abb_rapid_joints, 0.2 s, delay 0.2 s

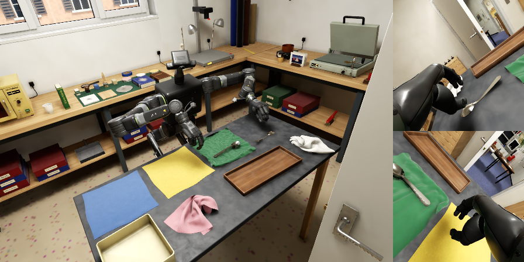R joints 112 57 -81 118 76 -81 52, 500 -206 111, 0 0 -100, 99 16 0, 30, tips 15 24 124, 24 69 125, 6 69 125, -10 40 66, -21 39 59. L joints 108 74 -97 129 27 -48 74, 549 252 93, 56 -9 -83, -82 13 -56, 29, tips 15 -25 124, 23 -69 125, 7 -69 125, -10 -41 66, -21 -39 59. Torso joints 176. Base. Camera 1319 -738 823, -70 46 -54, 59 80 -8
T_ROB_R: MoveAbsJ [112.2,57.5,-81.3,117.8,75.8,-80.9,52.1], vmax, fine, tool0;
T_ROB_R: g_MoveTo 29.8;
T_ROB_R: Set_thumb [14.6,24.4,123.9];
T_ROB_R: Set_index [24.0,69.3,125.4];
T_ROB_R: Set_middle [6.0,69.0,125.3];
T_ROB_R: Set_ring [-9.6,40.5,65.6];
T_ROB_R: Set_little [-21.2,38.8,59.3];
T_ROB_L: MoveAbsJ [108.0,74.3,-97.1,129.5,26.6,-48.4,73.6], vmax, fine, tool0;
T_ROB_L: g_MoveTo 29.1;
T_ROB_L: Set_thumb [14.6,-24.9,123.9];
T_ROB_L: Set_index [23.4,-68.8,125.2];
T_ROB_L: Set_middle [6.6,-69.2,125.2];
T_ROB_L: Set_ring [-9.7,-40.5,65.8];
T_ROB_L: Set_little [-21.4,-39.2,59.3];
Set_torso [176.2];
Set_base [0.0,0.0,0.0];

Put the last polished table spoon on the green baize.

T_ROB_R: MoveAbsJ [112.3,57.6,-81.2,117.9,75.9,-80.9,52.1], vmax, fine, tool0;
T_ROB_R: Set_thumb [14.6,24.5,123.9];
T_ROB_R: Set_index [24.0,68.9,125.3];
T_ROB_R: Set_middle [5.9,68.5,125.2];
T_ROB_R: Set_ring [-9.6,41.0,65.1];
T_ROB_R: Set_little [-21.0,38.8,59.4];
T_ROB_L: MoveAbsJ [103.9,57.3,-95.7,127.0,22.0,-68.5,84.4], vmax, fine, tool0;
T_ROB_L: g_MoveTo 29.2;
T_ROB_L: Set_thumb [14.7,-24.7,123.9];
T_ROB_L: Set_index [23.4,-68.9,125.1];
T_ROB_L: Set_ring [-9.7,-40.5,66.0];
T_ROB_L: Set_little [-21.3,-39.2,59.3];
